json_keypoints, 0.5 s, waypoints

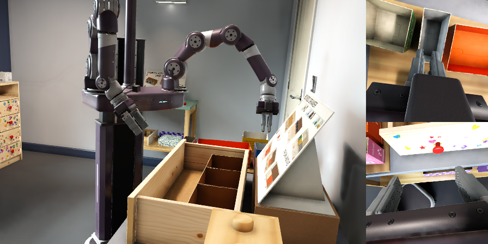R 296 -108 191, 42 49 -77, 75 -66 0, 94. L 435 447 172, 29 -25 -92, -67 -74 -2, 14. Base. Camera 1433 -692 498, -81 55 -21, 55 83 6
{"right": {"points": [245.7, -166.2, 283.0, 253.4, -70.5, 191.1, 339.4, -145.3, 191.1]}, "left": {"points": [399.8, 477.1, 282.6, 423.3, 434.7, 171.5, 446.4, 459.9, 172.1]}, "base": [0.0, 0.0, 0.000]}

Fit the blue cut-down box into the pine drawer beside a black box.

{"right": {"points": [245.8, -166.4, 282.9, 253.4, -70.6, 191.2, 339.4, -145.5, 191.1]}, "left": {"points": [407.7, 464.1, 267.1, 426.7, 417.2, 156.1, 456.5, 449.8, 156.2]}, "base": [-0.1, 0.3, 0.000]}
